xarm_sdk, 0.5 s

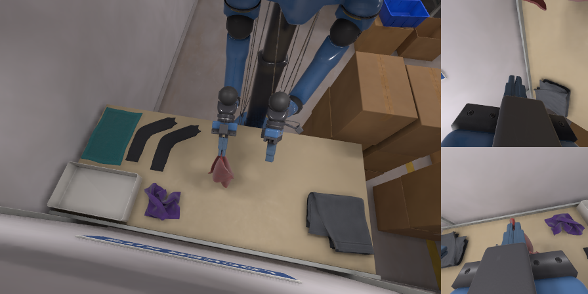R 586 -244 421, 86 -3 -51, -6 -100 -4, 4. L 586 -52 407, 77 -3 -63, -56 44 -70, 3. Base. Camera 909 -224 1186, -41 -3 -91, -9 100 0
right.set_servo_cartesian([586.3, -244.4, 420.9, -175.0, -59.0, -7.7])
right.set_gripper_position(36)
left.set_servo_cartesian([586.2, -52.2, 407.1, -131.9, 18.7, -108.2])
left.set_gripper_position(25)
base.move(0.0, 0.0, 0.0)

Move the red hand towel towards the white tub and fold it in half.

right.set_servo_cartesian([586.3, -244.6, 421.0, -174.9, -59.0, -7.9])
right.set_gripper_position(0)
left.set_servo_cartesian([582.2, -43.3, 374.5, -138.1, 3.3, -106.7])
left.set_gripper_position(179)
base.move(0.1, 0.1, 0.0)
